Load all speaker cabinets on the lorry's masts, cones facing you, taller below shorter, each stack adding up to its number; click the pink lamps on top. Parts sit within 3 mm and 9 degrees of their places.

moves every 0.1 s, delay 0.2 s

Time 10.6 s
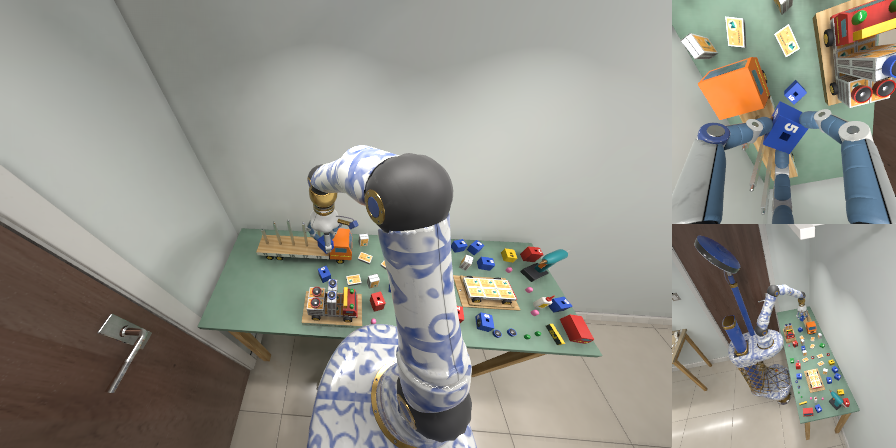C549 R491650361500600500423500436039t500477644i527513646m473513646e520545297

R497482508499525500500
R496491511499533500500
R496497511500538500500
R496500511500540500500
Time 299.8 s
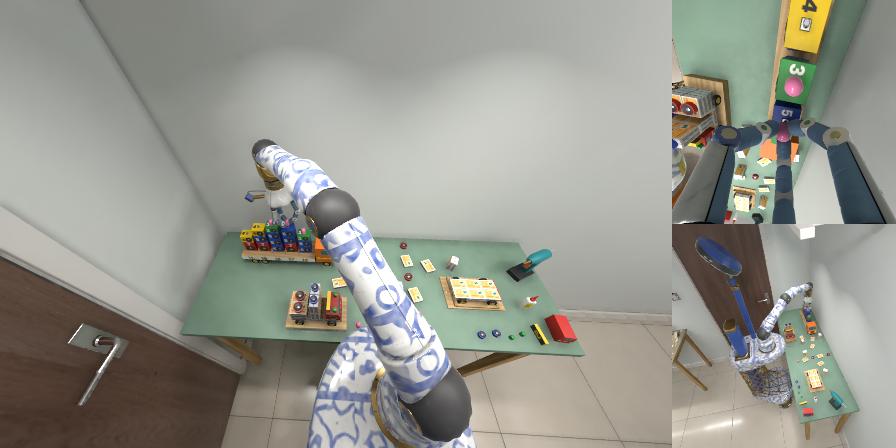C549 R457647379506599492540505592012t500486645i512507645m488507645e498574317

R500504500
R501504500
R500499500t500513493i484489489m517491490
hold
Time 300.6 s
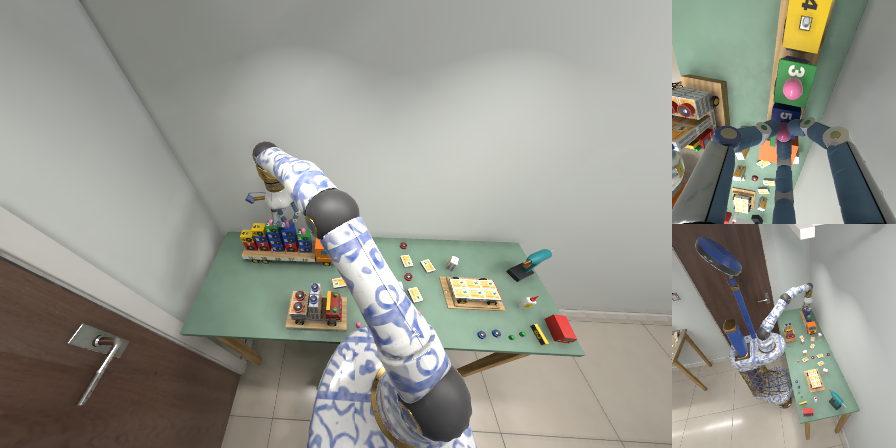C549 R457648379506599492540505592011t500486645i512506645m488507645e498575317

R501500499
R501501499
R501502499
R501503499
R501504500
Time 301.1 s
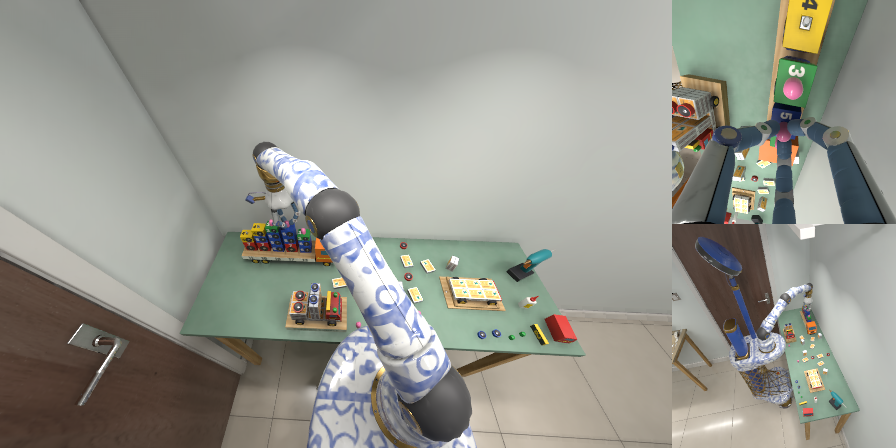C549 R457648379506599492540505592011t500486645i512506645m488507645e498574317

R500503500
R500503499
hold
R501503500
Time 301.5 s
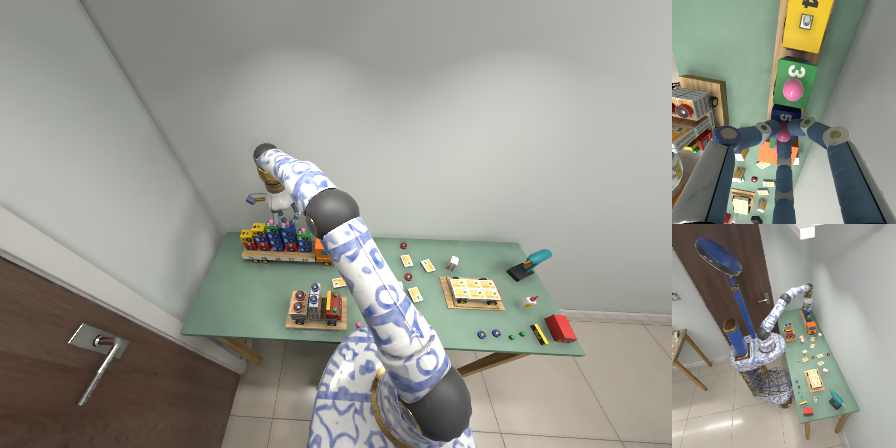C549 R457649379506599492540505592011t500486645i512506645m488507645e498575317

hold
R500502499
R500501500
R501501500
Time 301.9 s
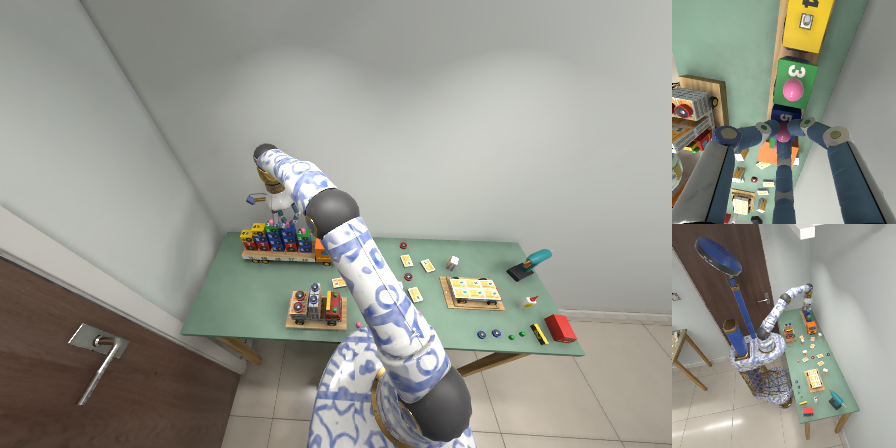C549 R457650379506600492540505592011t500486645i512506645m488507645e498575317

R502500499
R501500498
R500502498m515490491
R500502499
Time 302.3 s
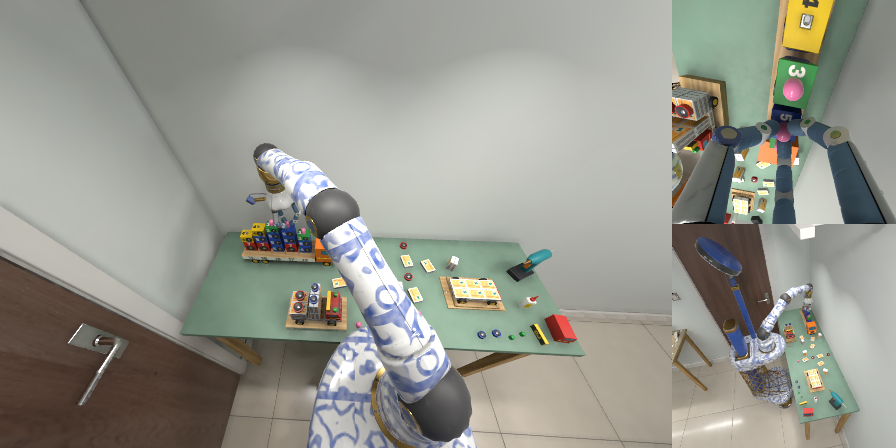C549 R457649379506600492540505592011t500486645i512506645m488507645e498574317

hold
R501503499
R500502498
R499501499
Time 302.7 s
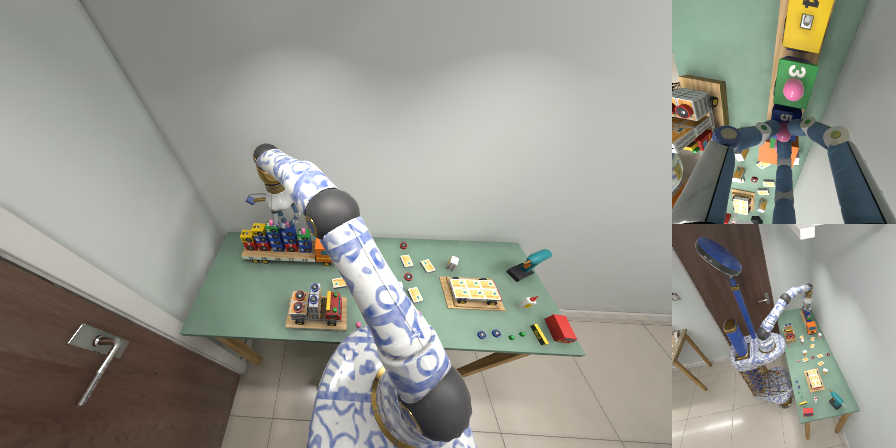C549 R457650379506600492540505592011t500486645i512506645m488507645e498574317

hold
R501502499
R501503499i483491490m516490490
hold
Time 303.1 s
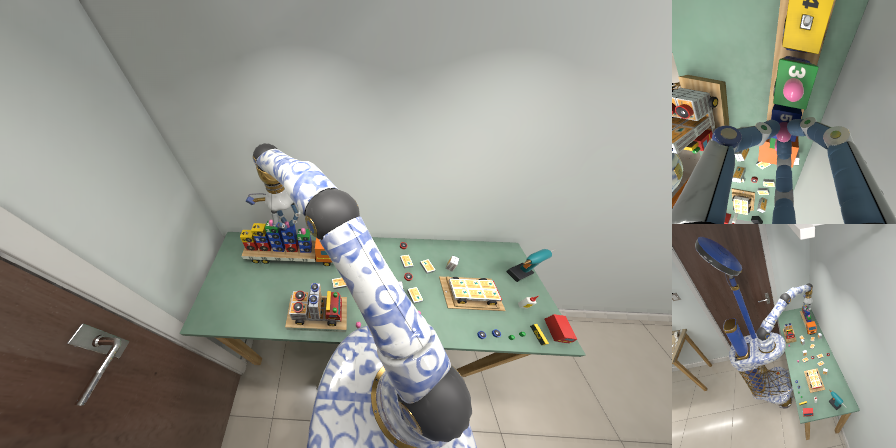C549 R457650379506600492540505592011t500486645i512506645m488507645e498574317

R500504500
hold
R500502500
hold
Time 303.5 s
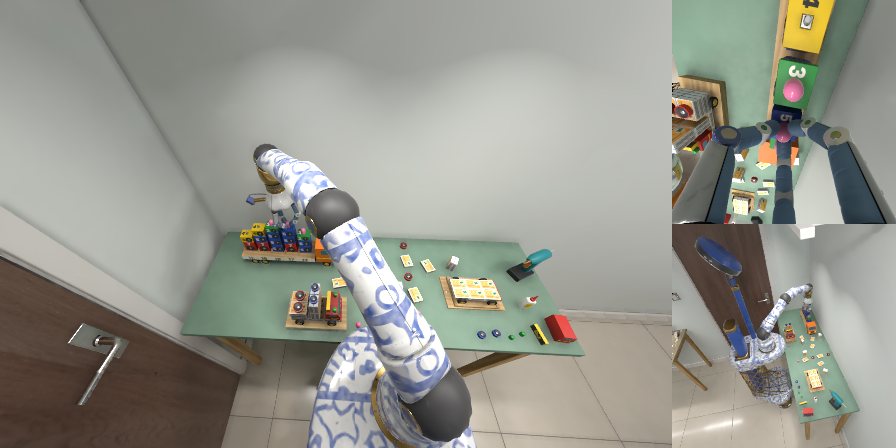C549 R457650379506600492540505592011t500486645i512507645m488507645e498574317

hold
R500503500
R500504500
hold
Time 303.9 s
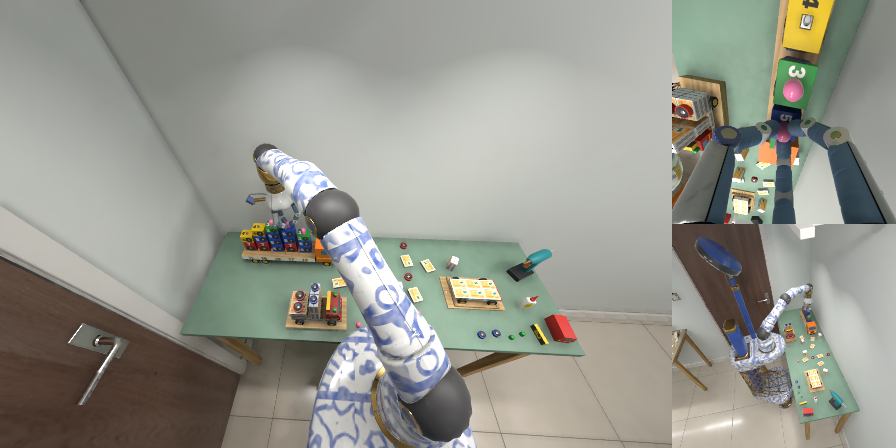C549 R457650379506600492540505592011t500486645i512507645m488507645e498575317

R500503501
R501502501
Ri485490491
R501503500
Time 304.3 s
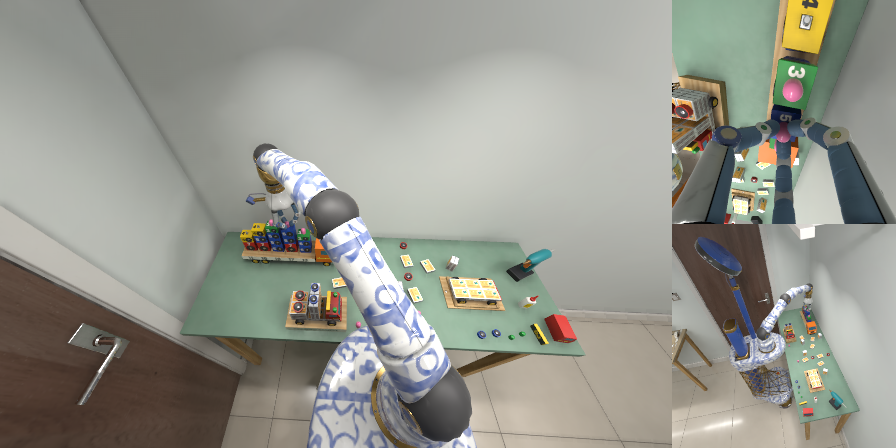C549 R457650379506600492540505592011t500486645i512506645m488506645e498575317

hold
R501504500
hold
R501502501
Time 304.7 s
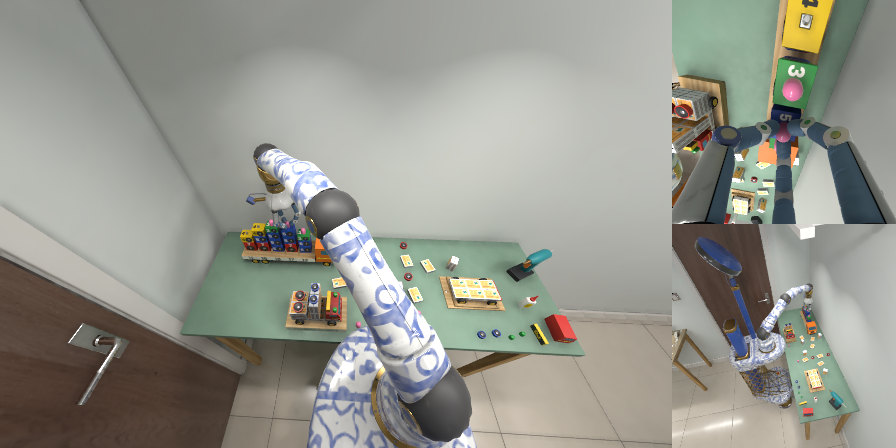C549 R457650379506600492540505592011t500486645i512506645m488507645e498575317

R501502500
hold
R501503499
hold
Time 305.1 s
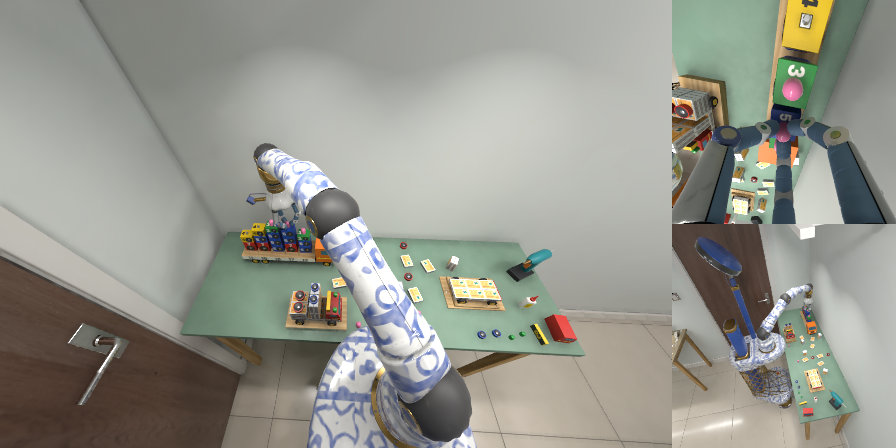C549 R457650379506600492540505592011t500486645i512506645m488507645e498575317

R500504500
R501503500
R502502499
R501502499
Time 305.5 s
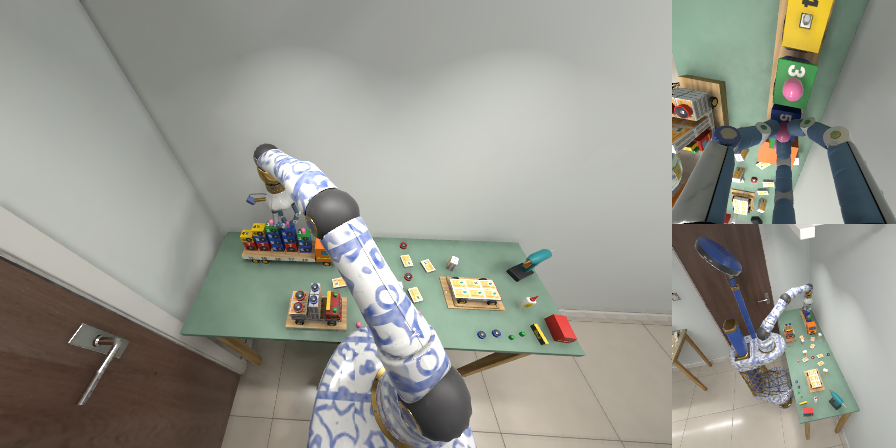C549 R457650379506600492540505592011t500486645i512506645m488507645e498575317

hold
R500503499
R500504500
hold
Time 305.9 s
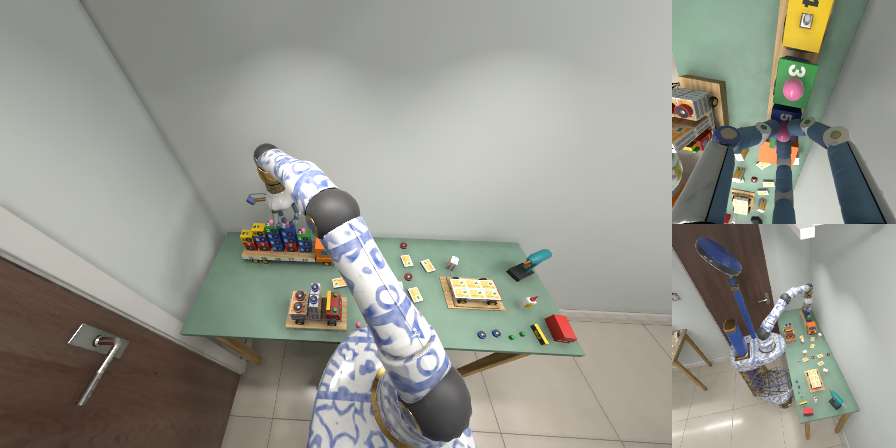C549 R457650379506600492540505592011t500486645i512506645m488507645e498574317

R501503499t500514492
R501502497
R501502498
R501501498
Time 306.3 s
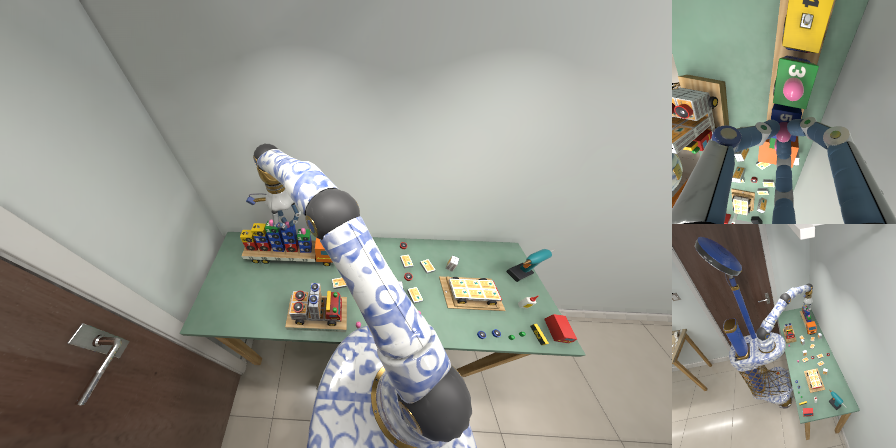C549 R457650379506600492540505592011t500486645i512506645m488507645e498574317

R500501499
R499502499
hold
R500503499
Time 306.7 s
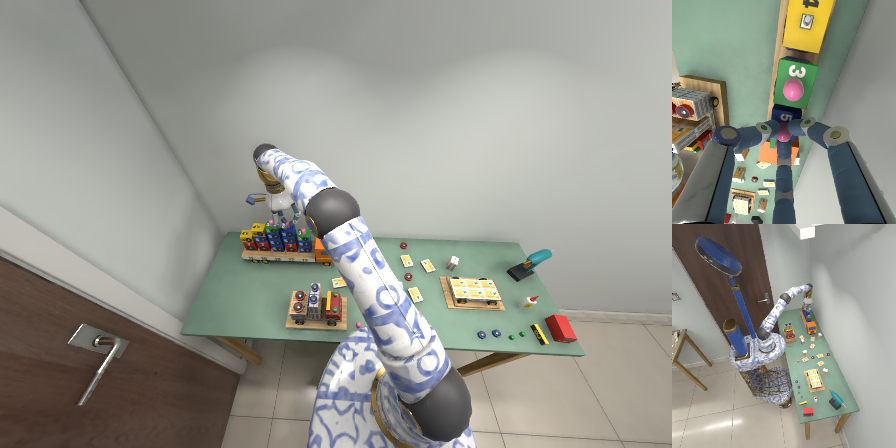C549 R457649378506600492540505592011t500486645i512506645m488507645e498574317

R500504499
hold
R498502499
R499502498
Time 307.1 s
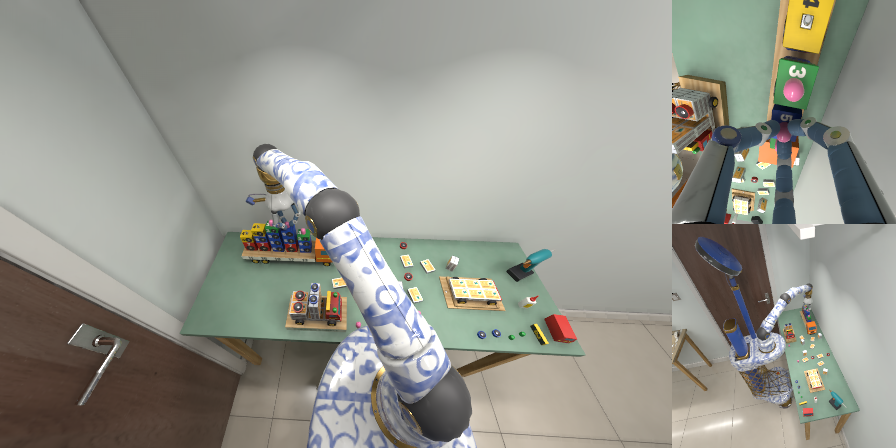C549 R457650379506600492540505592011t500486645i512507645m488507645e498574317

R500503499
hold
R500504500
R500504499
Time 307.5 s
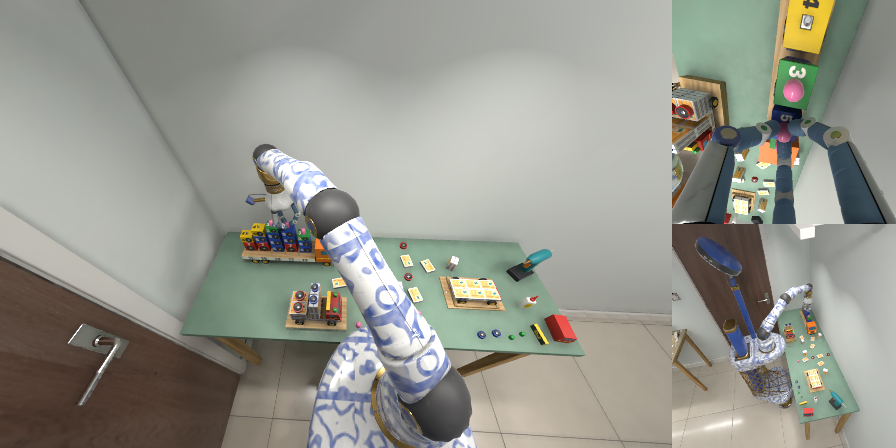C549 R457650379506600492540505592011t500486645i512507645m488507645e498574317

hold
R498502499
hold
R499502500
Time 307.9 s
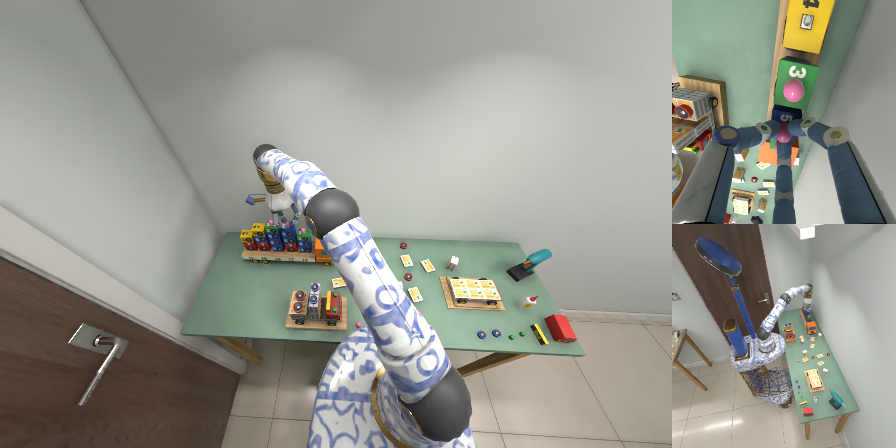C549 R457650379506600492540505592011t500486645i512507645m488507645e498574317

R500503500
hold
R500504499
hold
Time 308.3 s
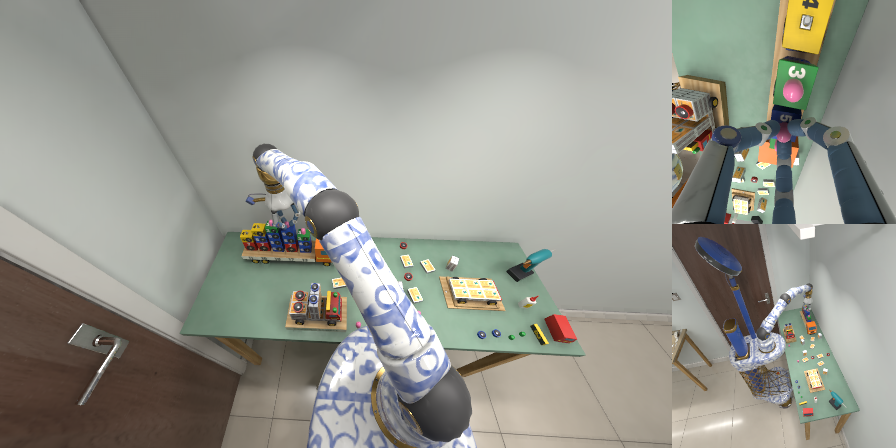C549 R457650379506600492540505592011t500486645i512507645m488507645e498575317

R499503500
R499502501
hold
hold
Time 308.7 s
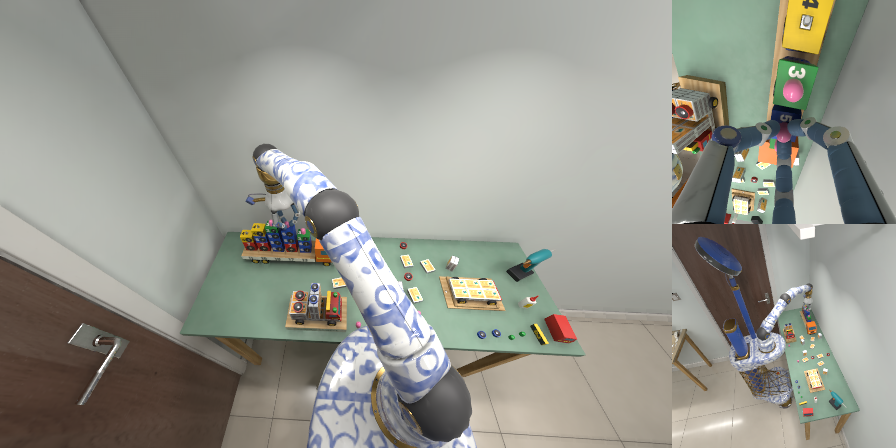C549 R456650379506600492540505592011t500486645i512506645m488507645e497575317

R500503500
R500504500
hold
R499503501
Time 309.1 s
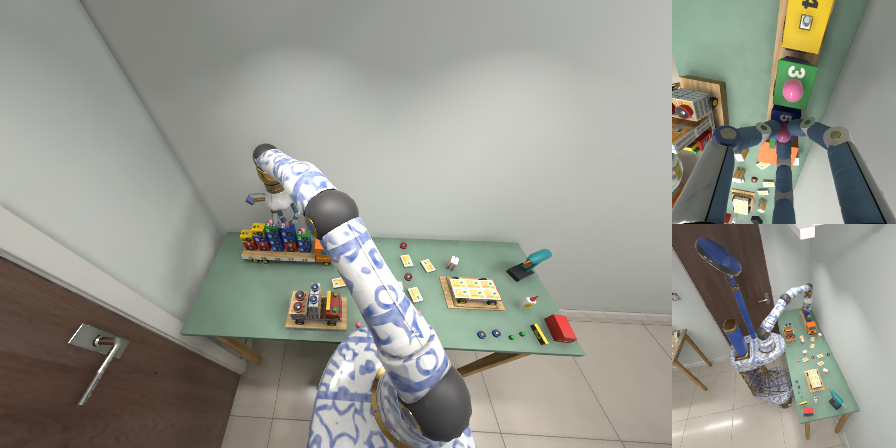C549 R456650379506600492540505592011t500486645i512506645m488507645e497575317

R500502502
R500502502
R500501502
R501501502
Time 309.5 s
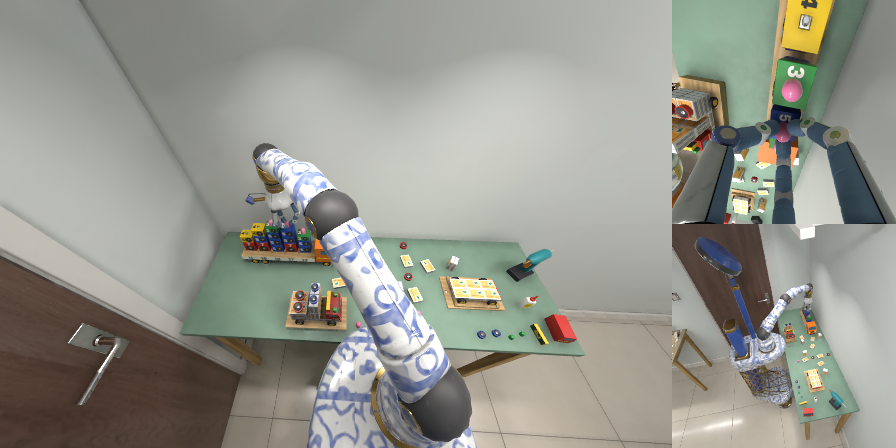C549 R456650379506599492540505592011t500485645i512506645m488506645e497575318

R501501503
R502500502
R503501502i485492491m517490489
R502502501
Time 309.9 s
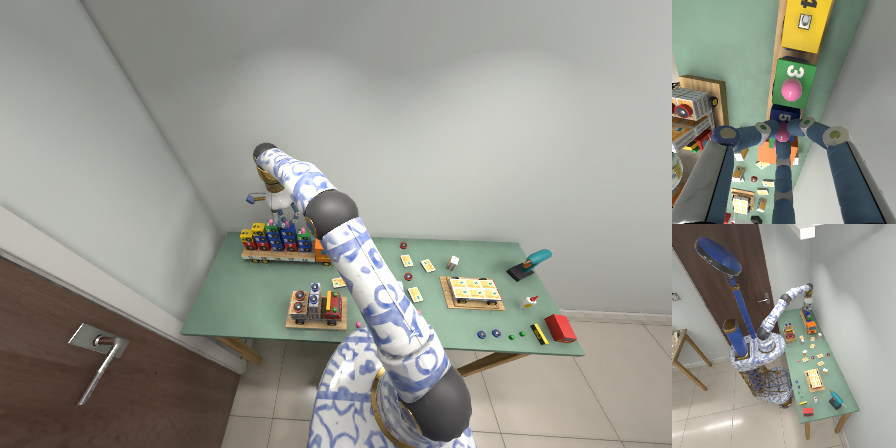C549 R457649380506599492540505592011t500485645i512506645m488506645e498576318

R501503502
R501503502
R501503501
R500504500
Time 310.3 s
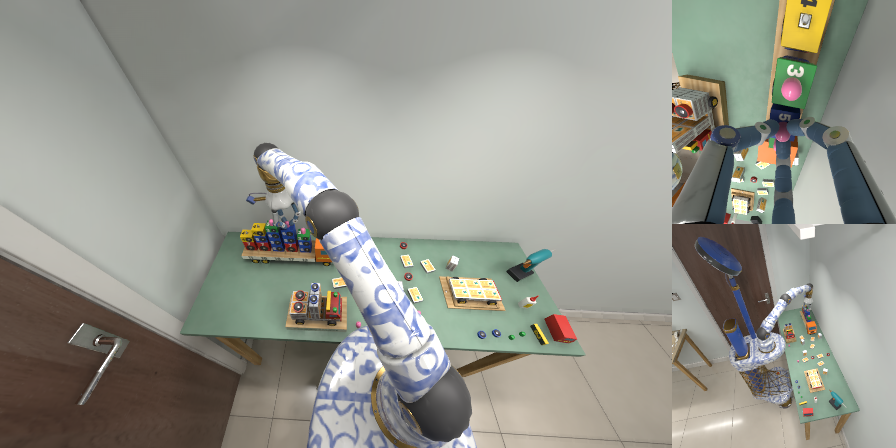C549 R457650380506599492540505592011t500485645i512505645m488506645e498576318

hold
R501504501
R502503502
R502502501
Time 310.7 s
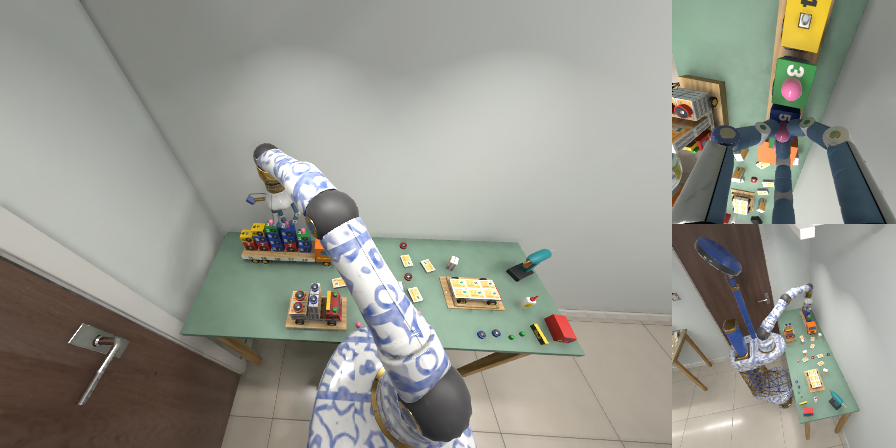C549 R457650380506599492540505592011t500485645i512506645m488506645e498575318

R501503500
hold
R501503500
hold
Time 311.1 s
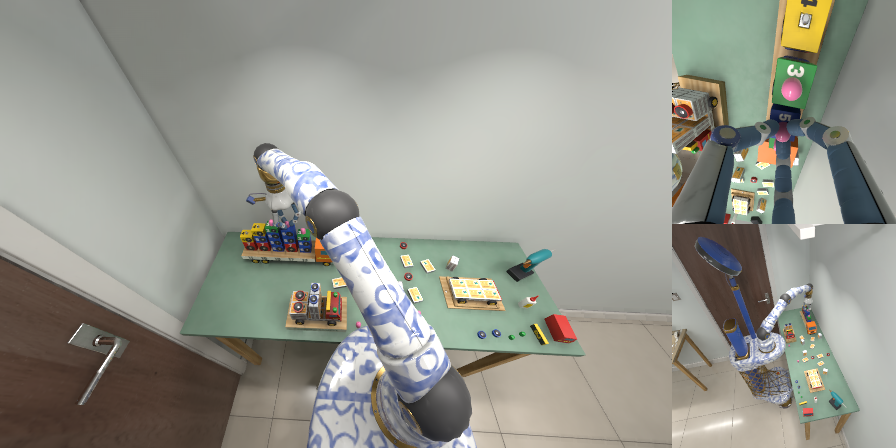C549 R457650379506600492540505592011t500485645i512506645m488506645e498575318

hold
R503502499
hold
R503501500
R503500499
R502501499
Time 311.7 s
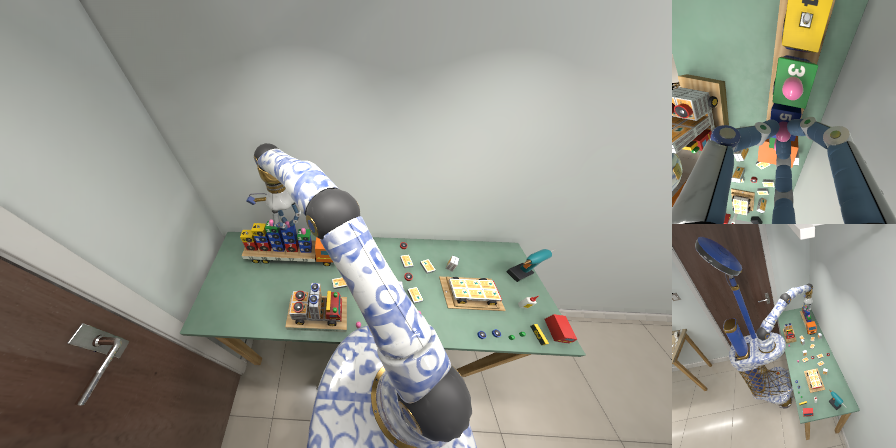C549 R457650379506600492540505592011t500485645i512506645m488506645e498574317

R500502499
hold
R501503499
R501503500
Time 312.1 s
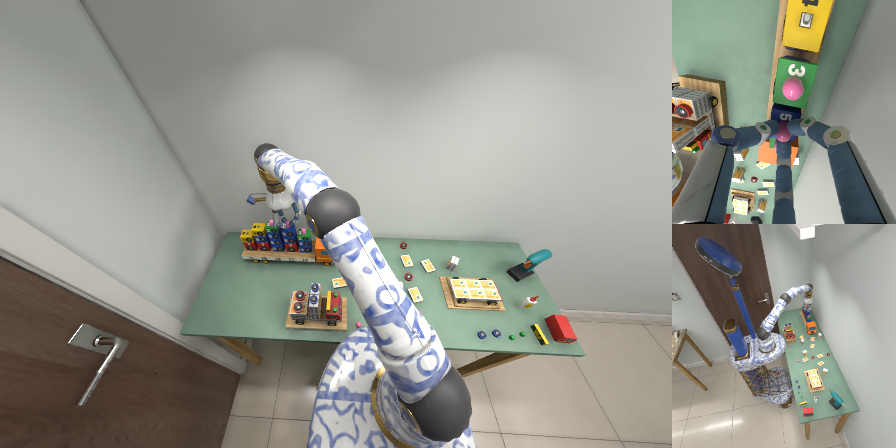C549 R457650379506600492540505592011t500485645i512506645m489506645e498574317

R501503499
R501502498
R501501499
R500502500
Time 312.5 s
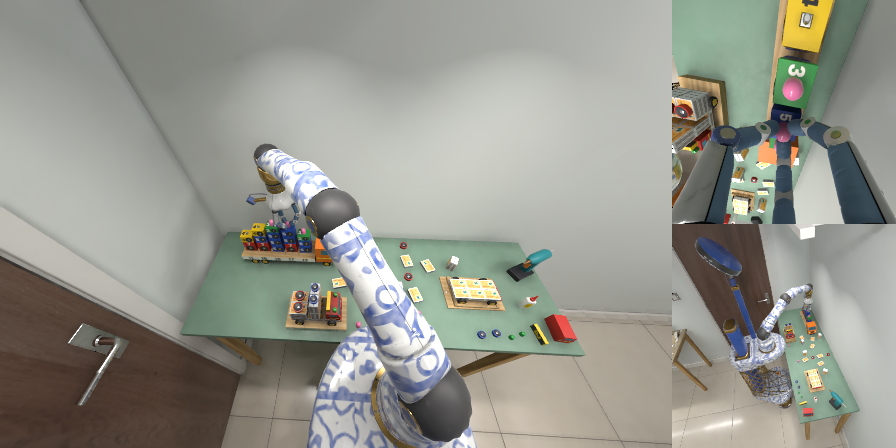C549 R457650379506600492540505592011t500485645i512506645m489506645e498574317

R500503500
R500504499
hold
R501503499
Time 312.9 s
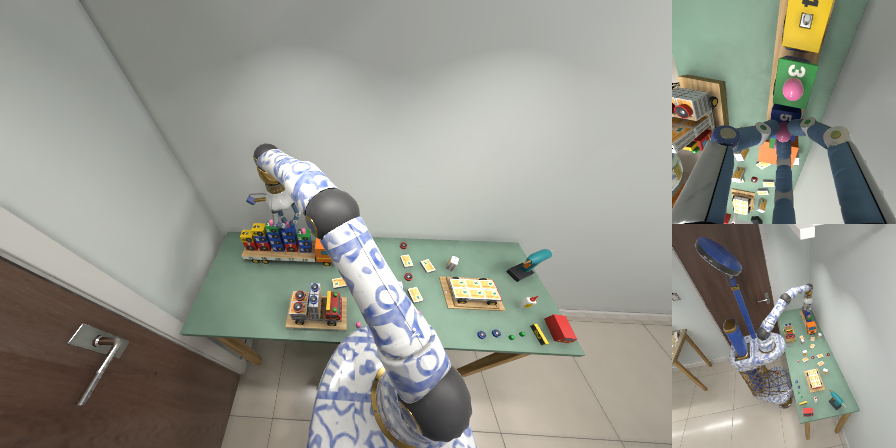C549 R457650379506600492540505592011t500485645i512506645m488507645e498574317

R500502498
R499502499
hold
R500504499
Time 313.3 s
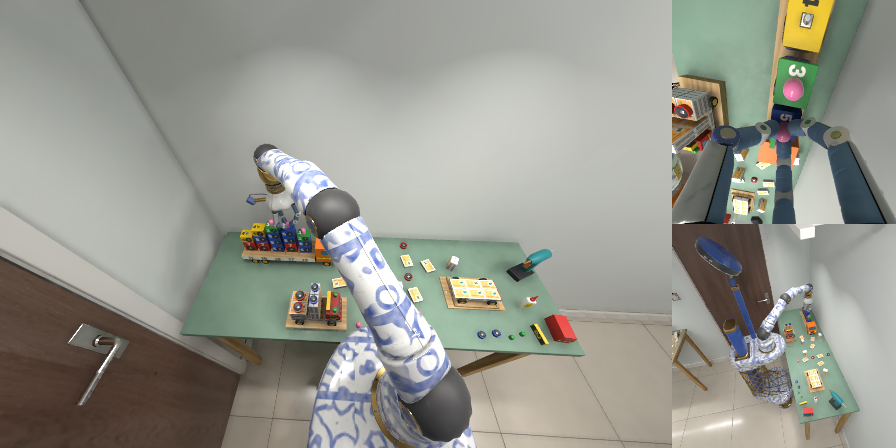C549 R457650379506600492540505592011t500486645i512506645m488507645e498574317

R500504499
Ri485490492m516490490
R499503498
R500502499
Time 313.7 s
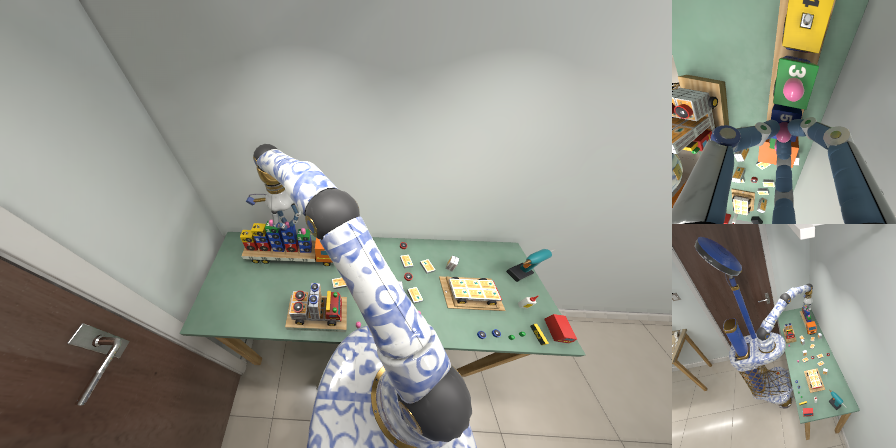C549 R457650379506600492540505592011t500486645i512507645m488507645e498574317

hold
R500503500
hold
hold
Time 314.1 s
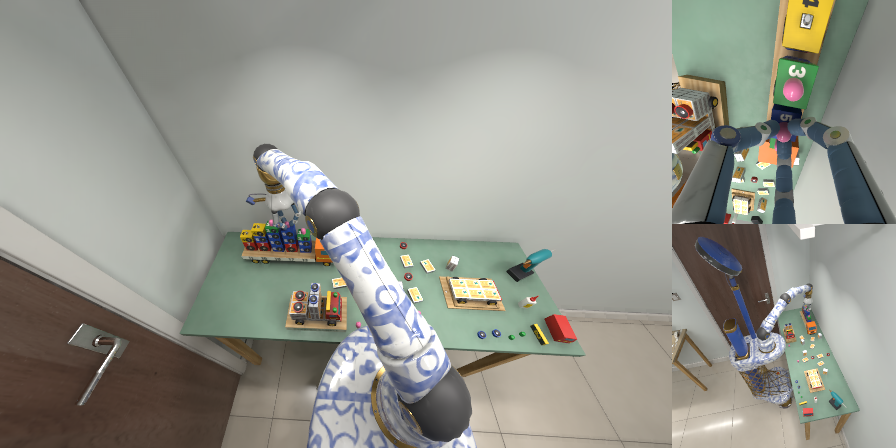C549 R457650379506600492540505592011t500486645i512506645m489507645e498574317

R499503498
R498502497
hold
R499501497
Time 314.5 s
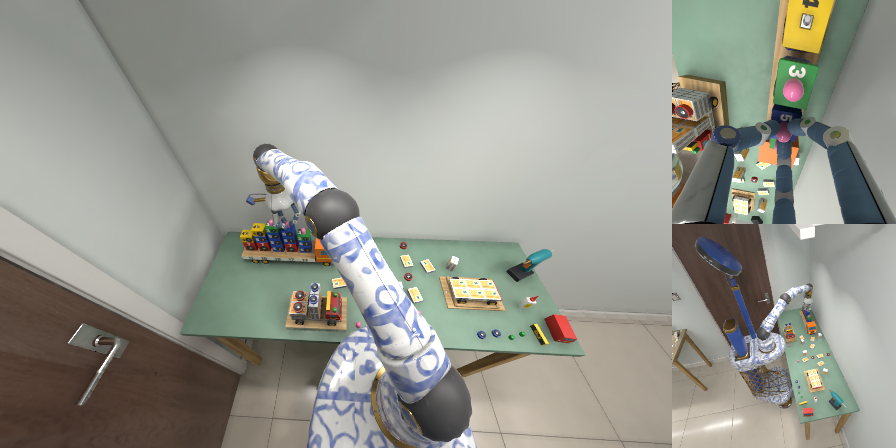C549 R457650379506600492540505592011t500486645i512506645m488507645e498574317

R497500498
R498501499
R499503500
R500503500
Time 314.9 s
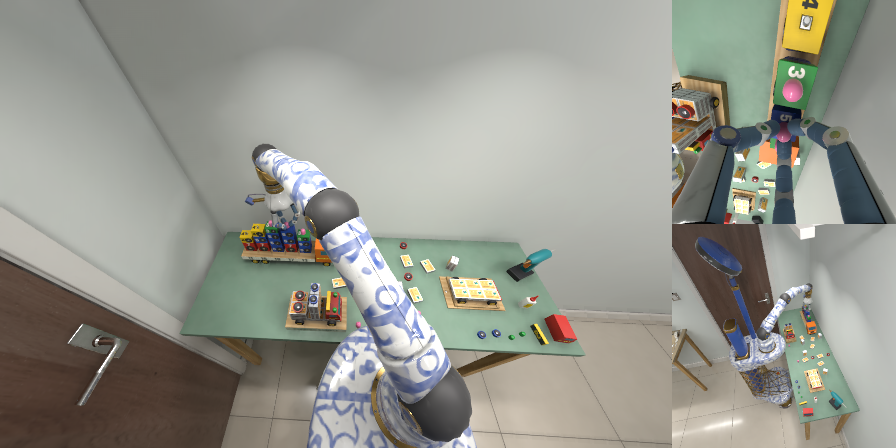C549 R456649378506599492540505592011t500486644i512506646m488507645e497574317

R500503500
R499504499t501513493i484490490m516489489
R499503498
R498502499
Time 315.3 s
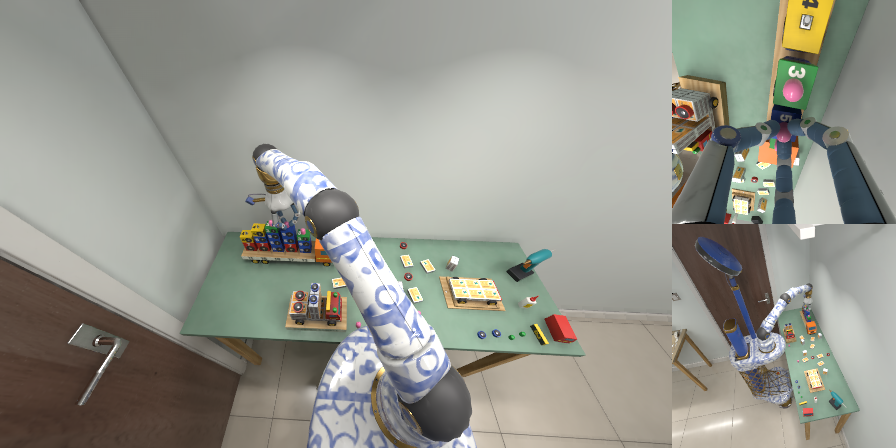C549 R456650379506600492540505592011t500486645i512506646m488507645e498574317

R497502499
R497501499
R497500500
R499501500
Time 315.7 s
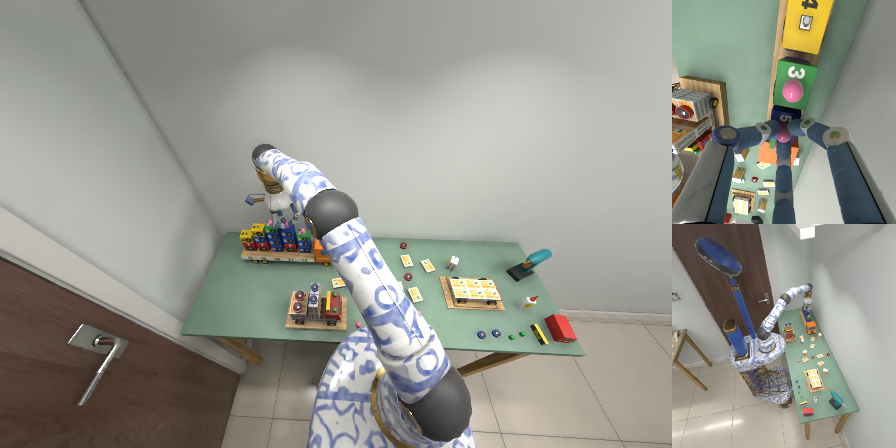C549 R456650379506599492540505592011t500486645i512506645m488507645e497575317

R500502500
R500503500
hold
R500504500
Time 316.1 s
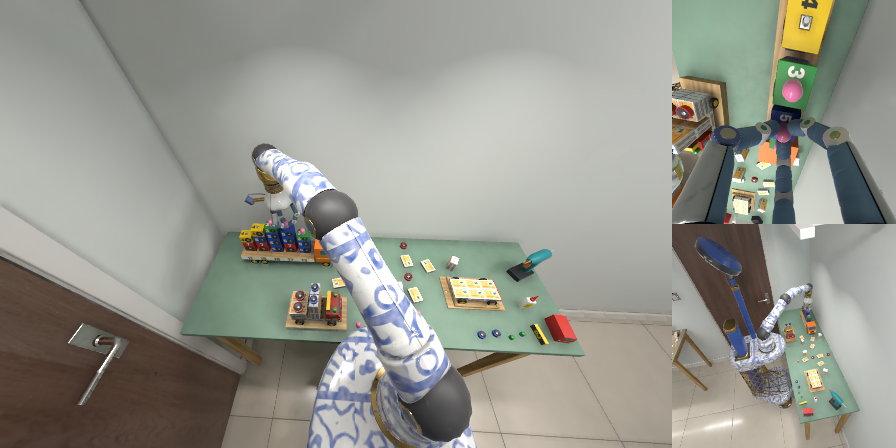C549 R456650379506599492540505592011t500486645i512506645m488507645e497575317

R499503500
R500502502
R500502501
hold
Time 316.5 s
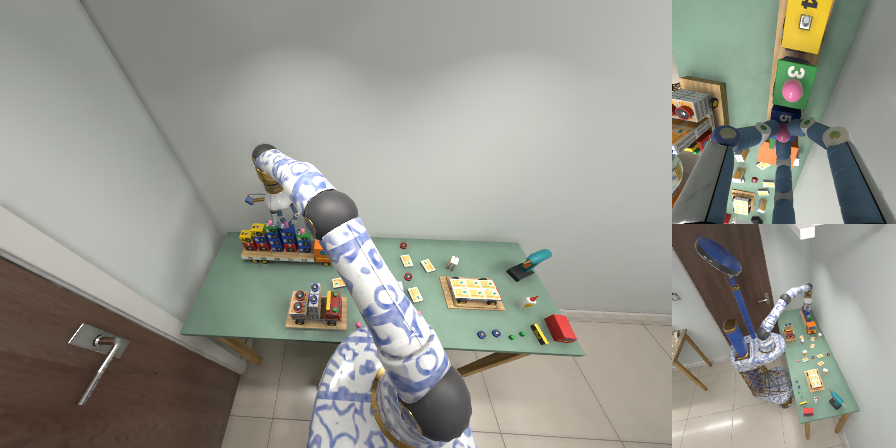C549 R456650379506600492540505592011t500486645i512506645m488506645e497575317

R500503500
R500504500
hold
R500504502
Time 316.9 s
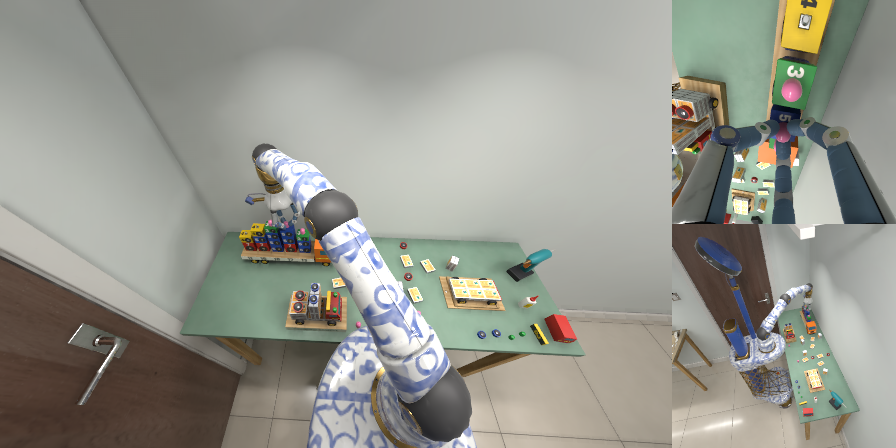C549 R456650379506599492540505592011t500485645i512506645m488506645e497575317

R500502503
hold
R501502503t501514493i486491491m517492490
R501501502
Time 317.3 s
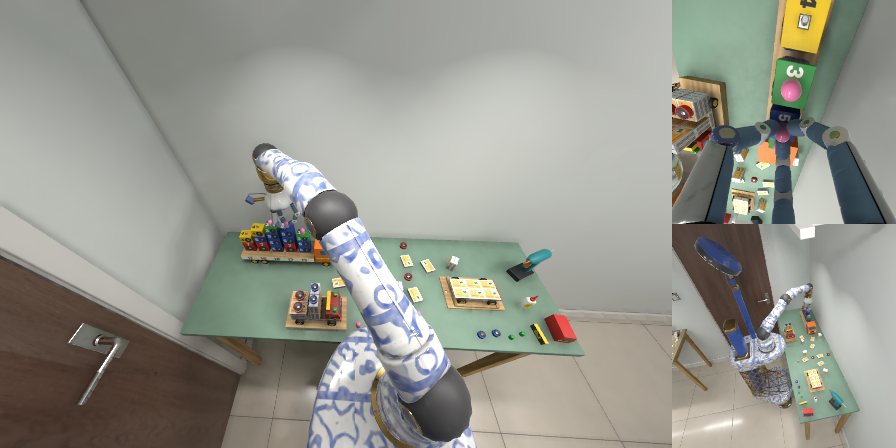C549 R456650380506599492540505592011t500485645i511506645m488506645e497576318

R501502501
R501503500
hold
R501503501
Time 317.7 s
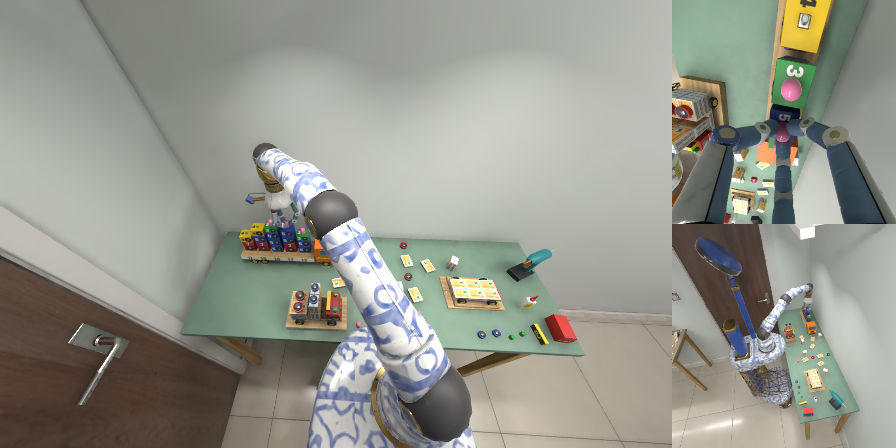C549 R456650380506599492540505592012t500485645i512505645m488506645e497576318

hold
hold
R500500501t500508497i492496496m508495496
Rt500499500i499500500m501500500
R501500501i501500500m499500500
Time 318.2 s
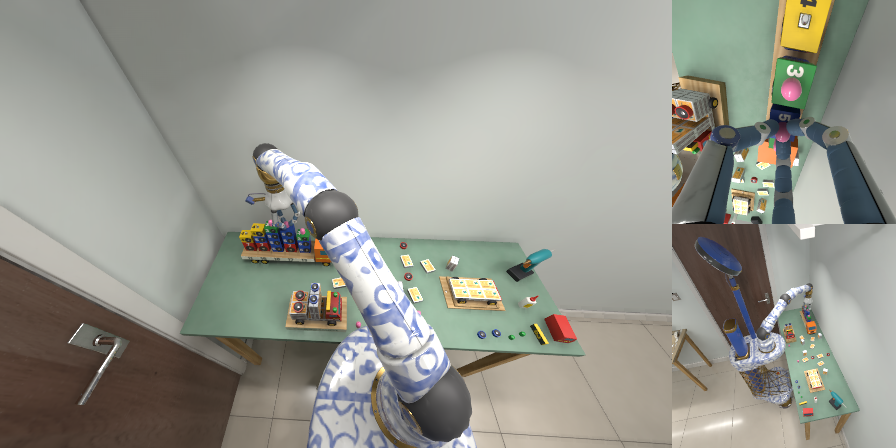C549 R456650379506599492540505592011t500485645i512505645m488506645e497576318

Rt500499500i501501500m499501500
Rt500499499i501501499m499501499
hold
hold
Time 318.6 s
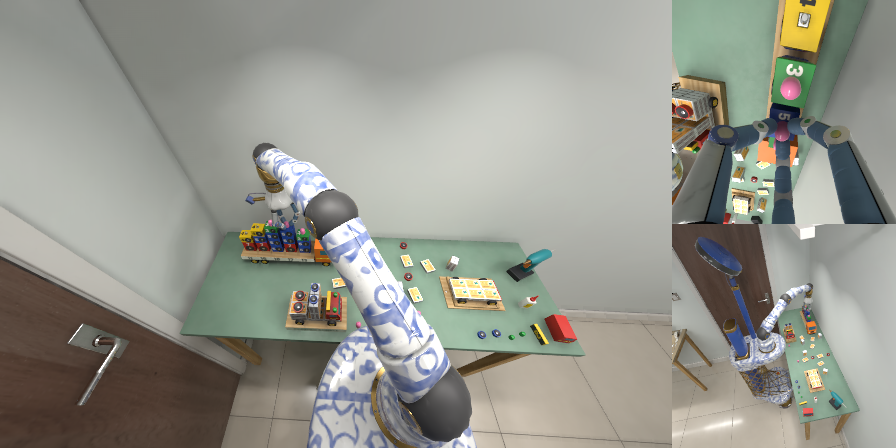C549 R456649379506599492540505592016t500482646i514506646m486506645e497576318

hold
R500500500501500501500
R500498500502500501500
R501492499504500503500
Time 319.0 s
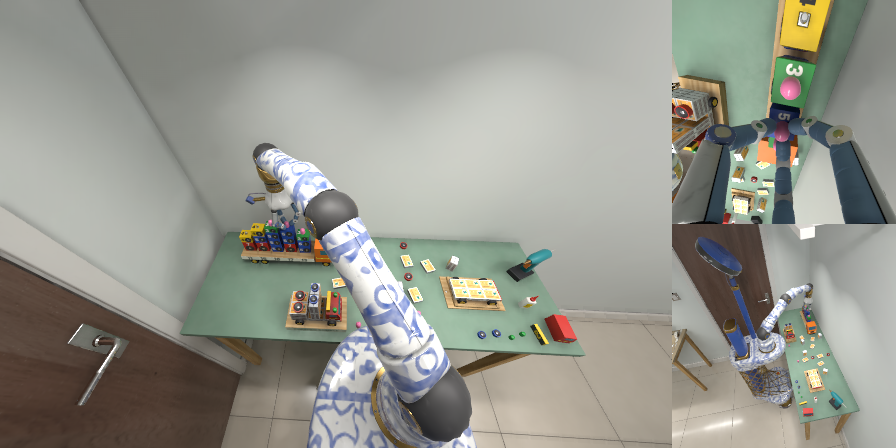C549 R456650379506599492540505592017t500481645i514507645m486507644e497576318

R501487499506500504500t500499502i500502502m499502502
R501488499505500503500t500504502i498501502m501501502
R500492499503500502500t500502501i498500501
Rt500505500i497498500m503498501
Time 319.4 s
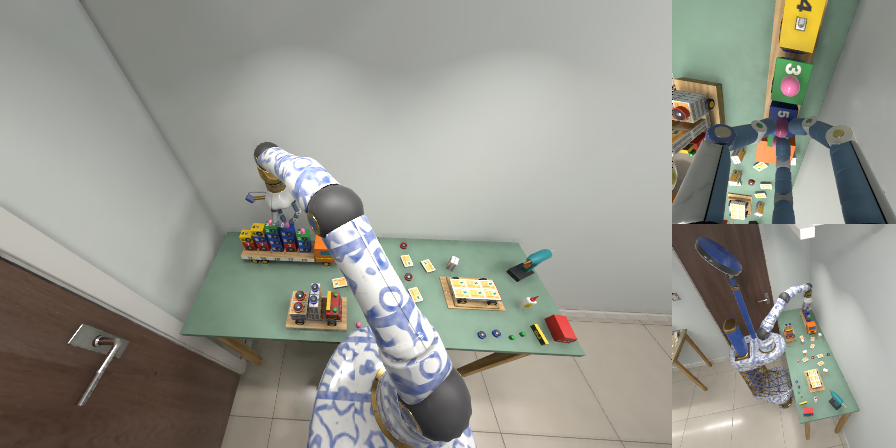C549 R457647379502600497540502592018t500481645i514507645m485508645e500570314

R500498500t500501500i499499500m500499500
Rt500504499i495497498m504497498
Rt500502500i498499500m502499500
Rt500504500i496498500m503498500
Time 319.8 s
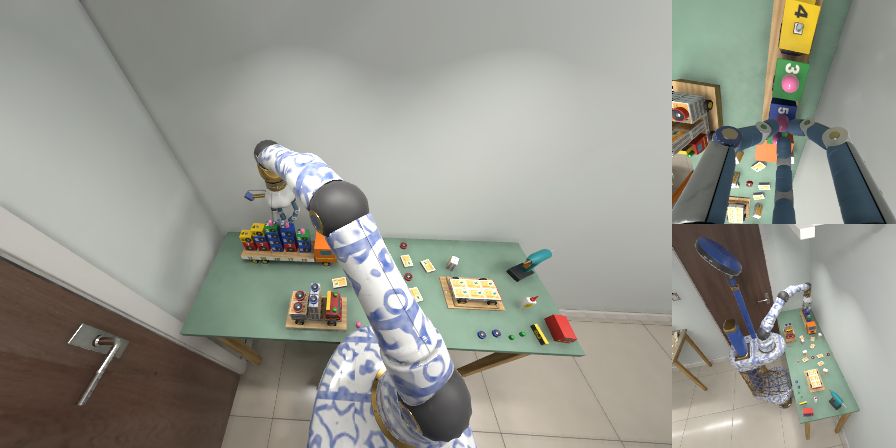C549 R456645379500600500540500592013t500485646i512507646m487507647e501567313

Rt500504501m503499501
Rt500504500i496498500m504498500
Rt500505500i496498500m504498500
Rt500505500i496498500m504498500
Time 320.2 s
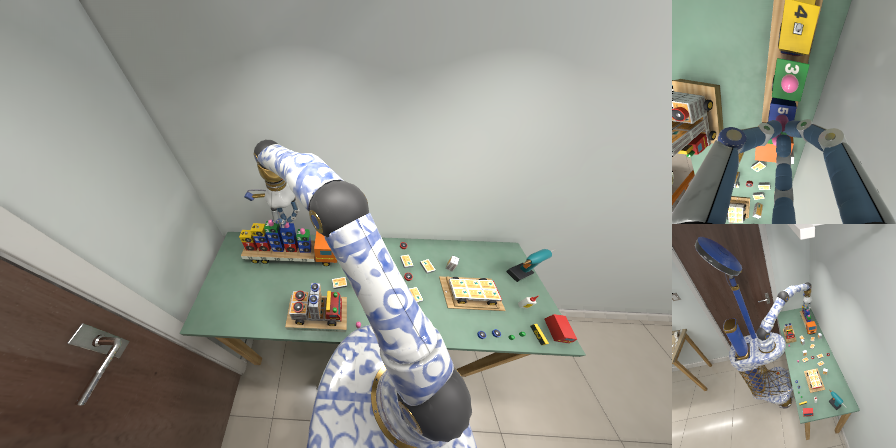C549 R456645379501600500540500592005t500489647i508505646m490505646e501567313

Rt500505500i497498500m504498500
Rt500504498i495497498m505497498
Rt500508495i490494494m510494494
Rt500507496i491494495m509495495
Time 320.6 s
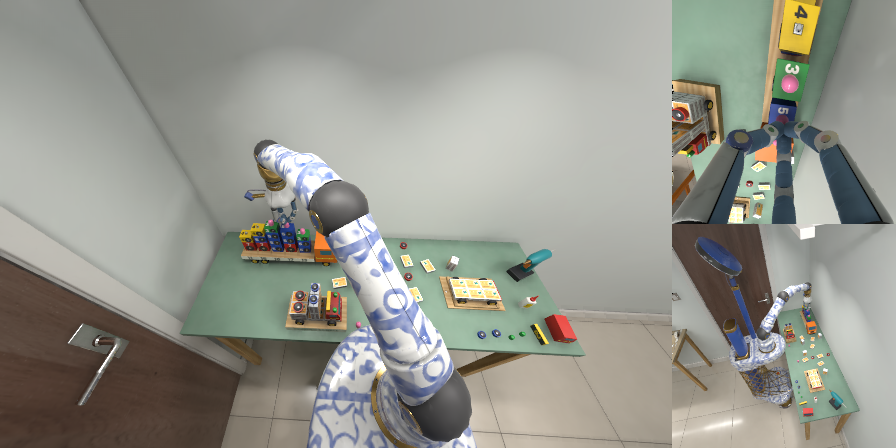C549 R456645379500600500540500592000t500493648i506504648m493504648e501567313

Rt500505498i493496497m506496497
Rt500505498
R501501500
R501504499
R500506499
